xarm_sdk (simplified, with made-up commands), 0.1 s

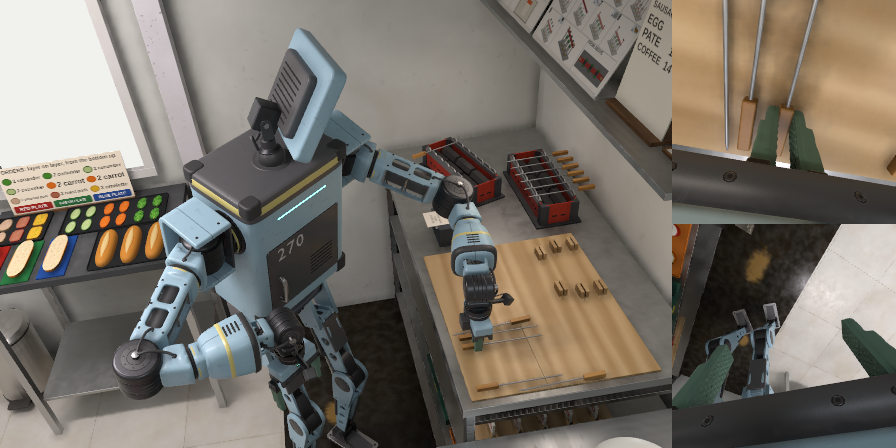R 298 -269 134, 0 0 -100, 0 -100 0, 110. L 507 176 21, -1 1 -100, 74 -67 -1, 12. Base. Camera 1106 -811 1337, -59 54 -61, 73 67 -12
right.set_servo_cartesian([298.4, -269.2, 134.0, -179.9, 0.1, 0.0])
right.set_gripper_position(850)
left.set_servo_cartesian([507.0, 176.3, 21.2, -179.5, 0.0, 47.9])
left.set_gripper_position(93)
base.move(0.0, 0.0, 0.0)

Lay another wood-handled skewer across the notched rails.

right.set_servo_cartesian([298.4, -269.2, 134.1, -179.9, 0.1, 0.1])
left.set_servo_cartesian([506.1, 176.8, 35.2, -179.4, -0.1, 48.0])
left.set_gripper_position(0)
